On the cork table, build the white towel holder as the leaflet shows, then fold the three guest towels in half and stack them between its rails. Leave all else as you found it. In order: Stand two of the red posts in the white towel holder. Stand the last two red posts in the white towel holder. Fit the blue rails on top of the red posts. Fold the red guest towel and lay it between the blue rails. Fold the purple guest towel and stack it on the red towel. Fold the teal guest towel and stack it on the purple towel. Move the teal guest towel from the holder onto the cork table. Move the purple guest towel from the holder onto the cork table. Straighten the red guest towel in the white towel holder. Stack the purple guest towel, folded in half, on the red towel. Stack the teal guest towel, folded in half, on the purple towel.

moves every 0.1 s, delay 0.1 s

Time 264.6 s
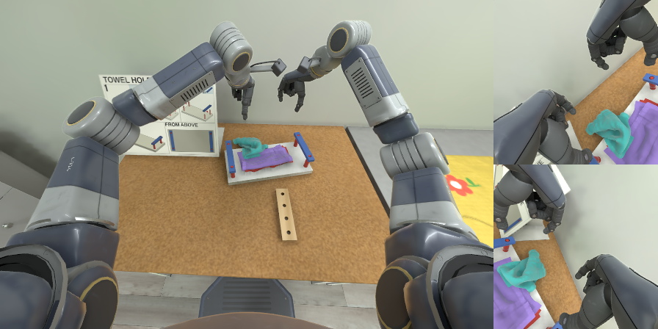C552 R537581383500600500441500581042t515507624i515586625m507543574r491540566l479539559e589568306 L500581374500600500483500401043t515493624i515414625m506457574r490460566l479461559e427553316 E500552

R506500493 L497508504e499503500
R514501487 L494518510500501500500e498509500
R523503481 L492530518e498516500
R528503476 L490538524e499520499
R530503474 L488542526e500522499
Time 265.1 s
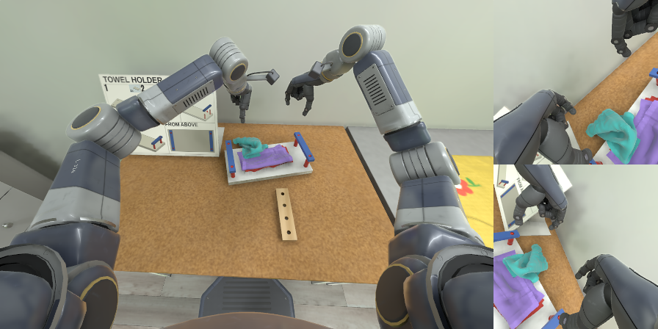C552 R545582377500600500441500581042t515507624i515586625m507543574r491540566l479539559e594570302 L498590381500600499482499402043t515493624i515414625m506457574r490460566l479461559e427556316 E500552

R531503474 L488543526501501500500e502523499
R530504475 L489543524e506523500
R529504476e518509478 L490541522e507521500
R523502480 L493537516e507517499
R516501485 L495535508e505517498
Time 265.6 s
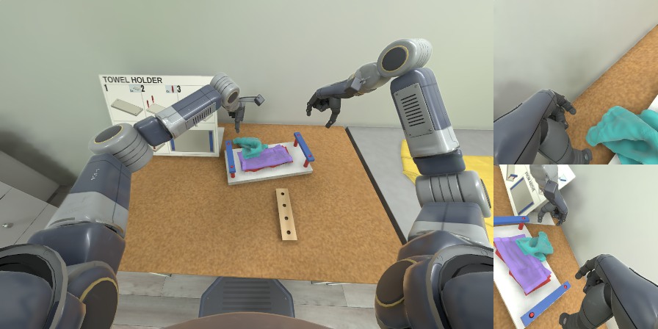C552 R561584364500600500441500581042t515507624i515586625m507543574r491540566l479539559e606577289 L492614395500600500481499402043t515493624i515414625m506457574r490460566l479461559e428568315 E500552

R507500492 L497534503e505517498
L498534501e504516497
L499529499
L500523499
L500518499
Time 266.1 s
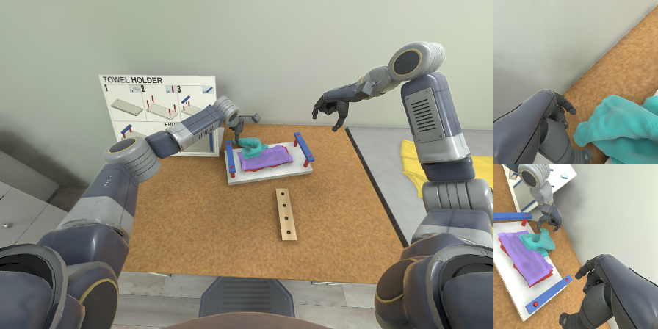C552 R564584361500600500441500581042t515507624i515586625m507543574r491540566l479539559e608578286 L491632396500600500481500402043t515493624i515414625m506457574r490460566l479461559e430576314 E500552

L499515498
L499508499
L499502499
hold
hold
Lt500495500i500504500
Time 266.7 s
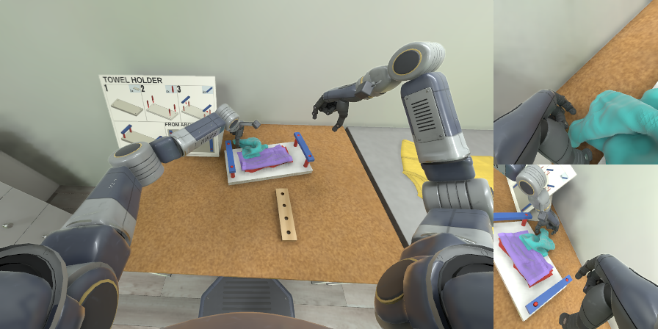C552 R564584361500600500441500581042t515507624i515586625m507543574r491540566l479539559e608578286 L491637396500600500481500402043t515493624i515414625m506457574r490460566l479461559e431580313 E500552

Li500505500
Lt500495500i500505500
Lt500496500i500505500
Lt500496500i500505500
Li500505500
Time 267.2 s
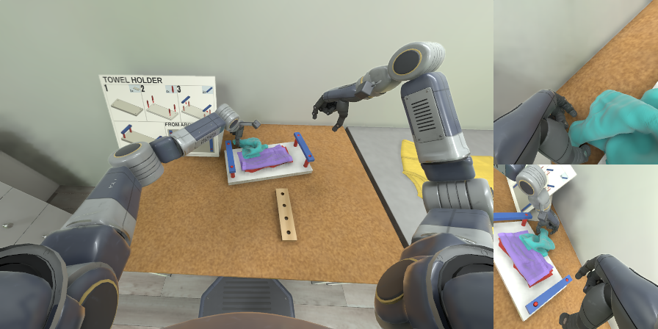C552 R564584361500600500441500581042t515507624i515586625m507543574r491540566l479539559e608578286 L491637396500600500481500402033t515487624i515420625m506457574r490460566l479461559e431580313 E500552

Lt500496500i500505500
Li500505500
Lt500496500i500505500
Lt500496500i500505500
Lt500496500i500505500
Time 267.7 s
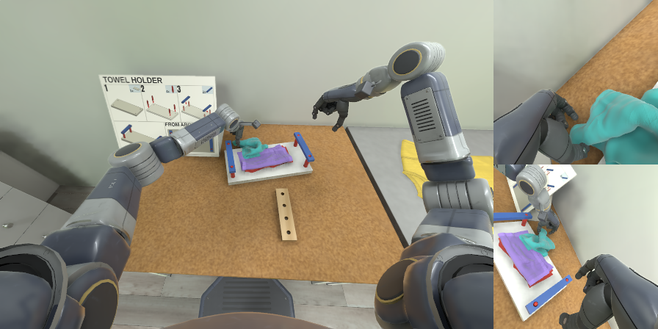C552 R564584361500600500441500581042t515507624i515586625m507543574r491540566l479539559e608578286 L491637396500600500481500402025t515482624i515428625m506457574r490460566l479461559e431580313 E500552

Lt500496500i500506500
Lt500496500i500506500
Lt500496500i500506500
Lt500496500i500506500
Lt500496500i501506500
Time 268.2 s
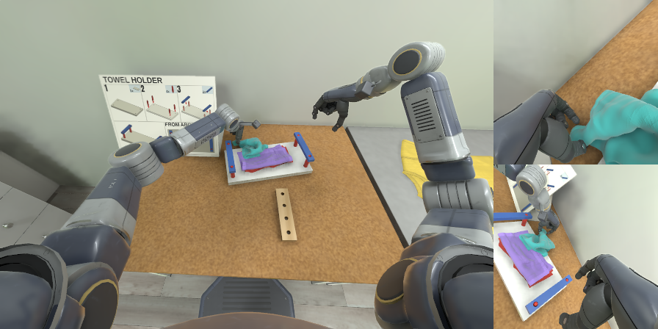C552 R564584361500600500441500581042t515507624i515586625m507543574r491540566l479539559e608578286 L491637396500600500481500402015t515476624i515436626m507457574r490460566l479461559e431580313 E500552

Lt500496500i501506500
Lt500496500i501506500
Lt500496500i501506500
Lt500496500i501507499
Lt500495500i501507499
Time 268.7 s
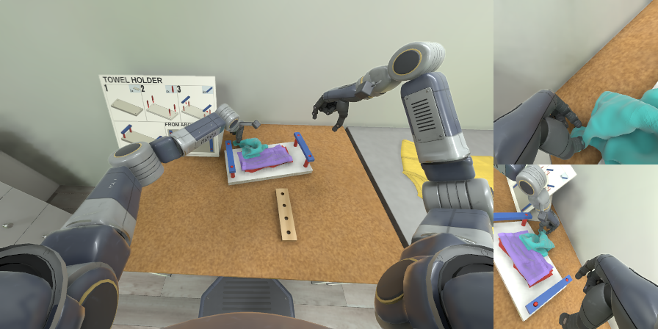C552 R564584361500600500441500581042t515507624i515586625m507543574r491540566l479539559e608578286 L491637396500600500481500402005t515470624i516444626m506457574r490460566l479461559e431580313 E500552

Lt500495500i501506499
Lt500495500
Lt500494500i501505499
Lt500493499
Lt500492499i500502499
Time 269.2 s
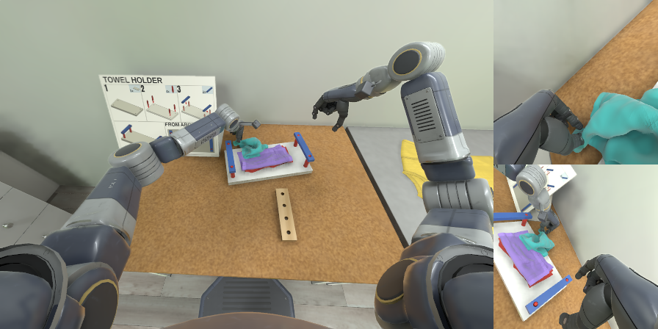C552 R564584361500600500441500581042t515507624i515586625m507543574r491540566l479539559e608578286 L491637396500600500481500402000t515467625i517448626m506457574r490460566l479461559e431580313 E500552

Lt500494498i500506498
Lt501490497i501511497m500500498r500499498l500500499
Lt501487495i502516494m500500497r500500497l500500497
Lm500500497r500500497
Lt501484495m500500497r500500497l501500497
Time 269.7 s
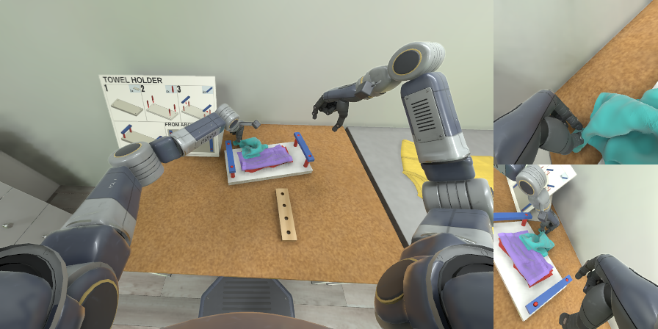C552 R564584361500600500441500581042t515507624i515586625m507543574r491540566l479539559e608578286 L491637396500600500481500402000t515467625i517449625m506457572r490460564l479461557e431580313 E500552

Lt501483495i502514494m500500497r500500497
Li503515494m500500497r500500497l501499498
Lm500500497r500500497l500500498
Lm500500497l500500498
L499498499m500500497r500499497l500500498
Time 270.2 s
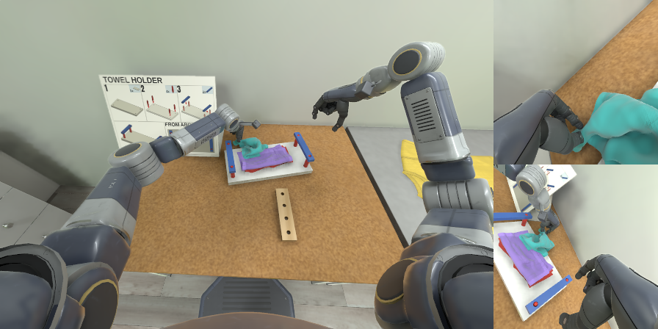C552 R564584361500600500441500581042t515507624i515586625m507543574r491540566l479539559e608578286 L491637396500600500481500402000t516465625i519447626m507456567r490460559l479460554e431580313 E500552

Lm500500497l500499498
L500495499m500499498
L500492499m500499498r499499499l500499499
L499488498m500499499l500499499
L499484498r499499499
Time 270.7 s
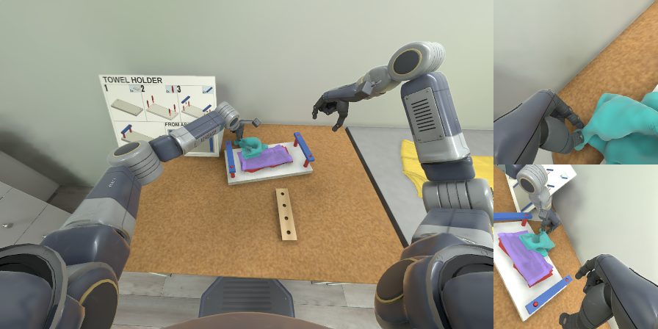C552 R564584361500600500441500581042t515507624i515586625m507543574r491540566l479539559e608578286 L491635396500600500481500402000t516465625i519448626m507456563r490459557l479459551e431579313 E500552

L499480499r500498499
L499478499l500499500e499488503
L499477499e499486503
L500478499
L500486499
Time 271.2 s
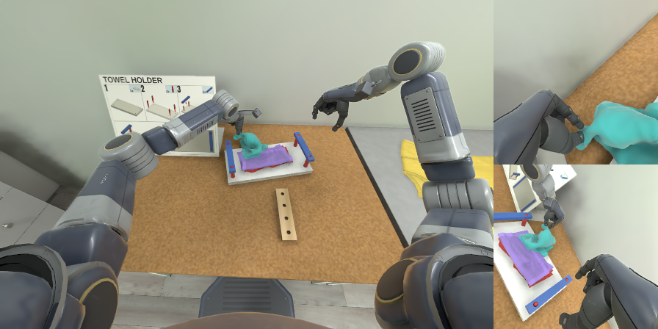C552 R564584361500600500441500581042t515507624i515586625m507543574r491540566l479539559e608578286 L491624396500600500481500402000t516465625i519447626m507455563r490457556l478458551e429574315 E500552

hold
hold
hold
L499499498
L499499498
L500497498
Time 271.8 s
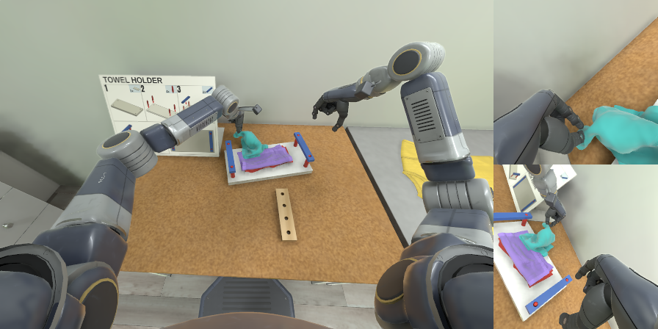C552 R564584361500600500441500581042t515507624i515586625m507543574r491540566l479539559e608578286 L491621396500600500481500402000t516465625i519448626m507455563r490457556l478458551e429572315 E500552

L503490495
L506483492
L506480490
L507478489
L507478489
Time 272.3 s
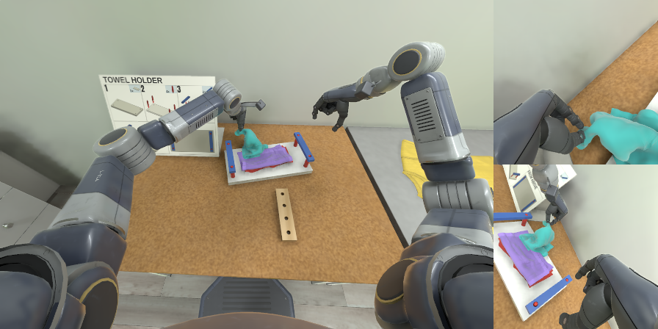C552 R564584361500600500441500581042t515507624i515586625m507543574r491540566l479539559e608578286 L494614393500600500481500402000t516465625i519447626m507455563r490457556l478458551e429570315 E500552

L507477489
L507478490e502486502
L507477491
L506477491
L505476491
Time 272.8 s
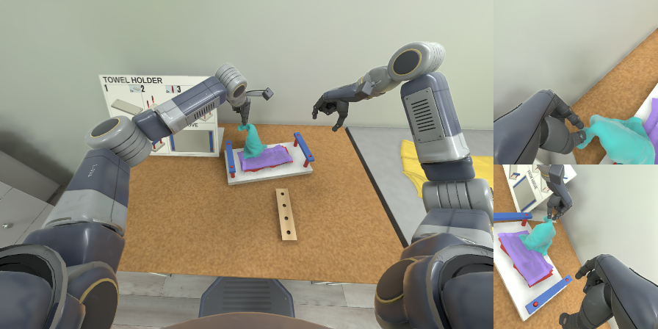C552 R564584361500600500441500581042t515507624i515586625m507543574r491540566l479539559e608578286 L498602388500600500481500402000t516465625i519447626m507455563r490457556l478458551e429564316 E500552

L505473492
L505470493
L504469493
L503467494e507483501
L503466495e507481500
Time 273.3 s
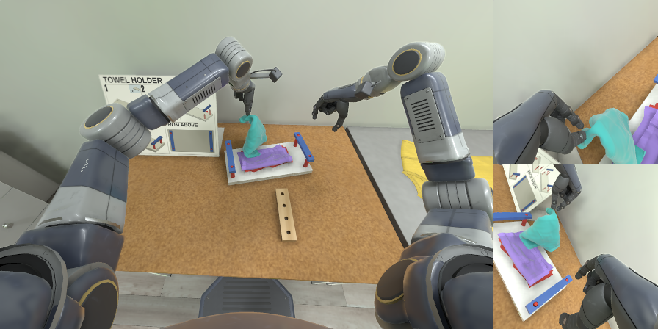C552 R564584361500600500441500581042t515507624i515586625m507543574r491540566l479539559e608578286 L501587385500600500481500402000t516465625i519447626m507455563r490457556l478458551e431557317 E500552

L503466495e508480500
L503466495e508481499
L503466494
L503466494
L503466495
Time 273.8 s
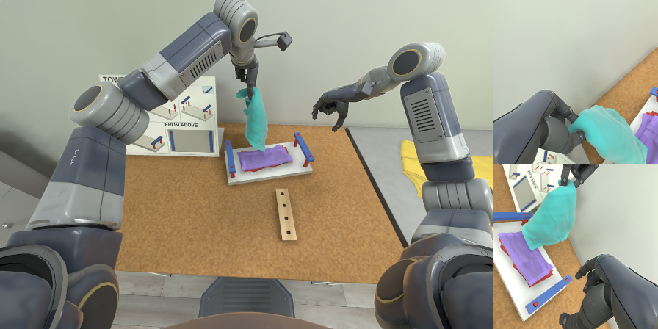C552 R564585361500600500441500581042t515507624i515586625m507543574r491540566l479539559e608578286 L503569382500600500481500402000t516465625i519447626m507455563r490457556l478458551e435546316 E500552

L502467495
L503467492
L503468488e508481495
L503472481
L503479471
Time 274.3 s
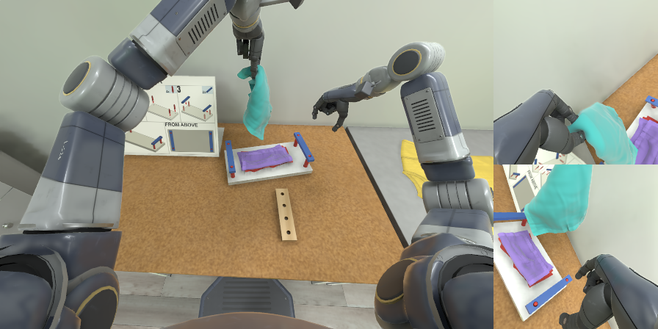C552 R564584361500600500441500581042t515507624i515586625m507543574r491540566l479539559e608578286 L505551378500600500481500402000t516465625i519447626m507455563r490457556l478458551e441536315 E500552

L504486462
L503494458
L503499457e489498498
L502501457e489496497
L501502456499501500500
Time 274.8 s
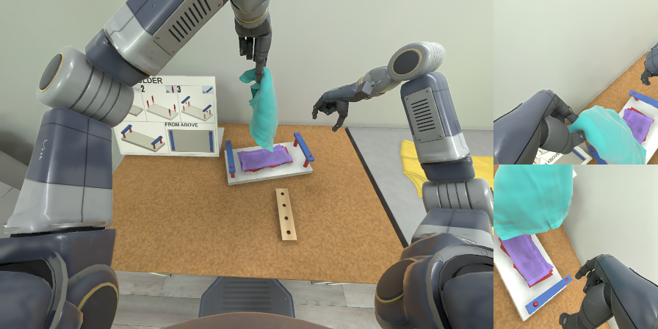C552 R564584361500600500441500581042t515507624i515586625m507543574r491540566l479539559e608578286 L508546357500600501481501402000t516465625i519447626m507455563r490457556l478458551e436533313 E500552

L498504456499502500500
L495505457500505500500
L492506458499510500500e483507499
L489507458499514500500e480509498
L486507458499515500500e479512498
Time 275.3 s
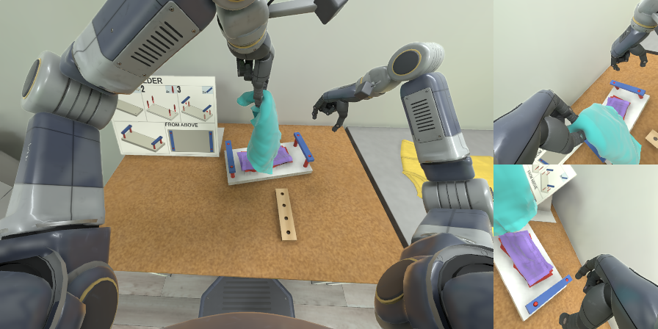C552 R564585362500600500441500581042t515507624i515586625m507543574r491540566l479539559e608578286 L506549334500600501471501404000t517465625i519447626m507455563r490457556l478458551e429534312 E500552

L485508459499516500500e475507494
L485509460499516500500e473504491
L485508463500514500500e479508494
L488506470500512500500e485509496
L492504479499509500500e488503495
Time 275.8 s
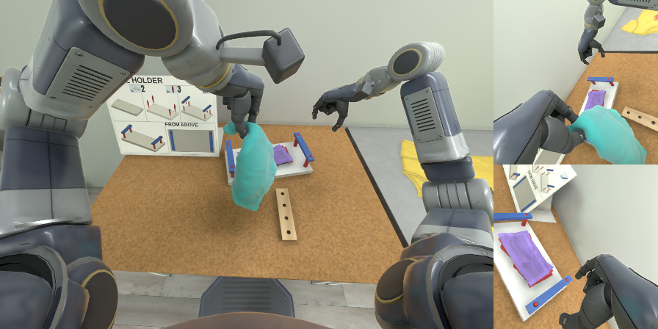C552 R564584362500600500441500581042t515507624i515586625m507543574r491540566l479539559e608579286 L498554314500600501446501416000t517464625i519447626m507455563r490457556l478458551e417538310 E500552

L496502489e493500496
hold
hold
hold
hold
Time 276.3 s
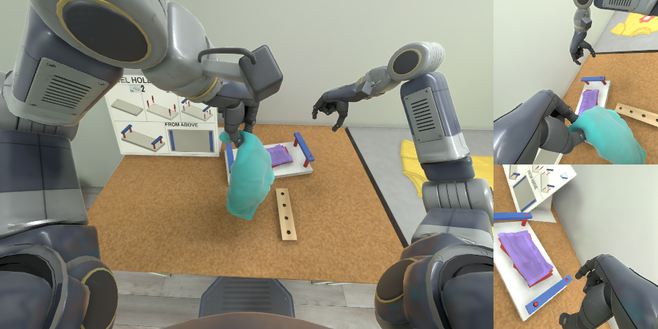C552 R564584362500600500441500581042t515507624i515586625m507543574r491540566l479539559e608578286 L497554310500600500441500419000t517464625i519447626m507455563r490457556l478458551e414538308 E500552

hold
hold
hold
hold
hold
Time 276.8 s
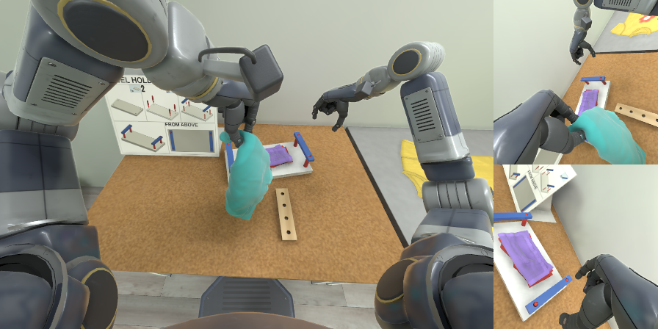C552 R564584362500600500441500581042t515507624i515586625m507543574r491540566l479539559e608578286 L497554310500600500441500419000t517464625i519447626m507455563r490457556l478458551e414538308 E500552

hold
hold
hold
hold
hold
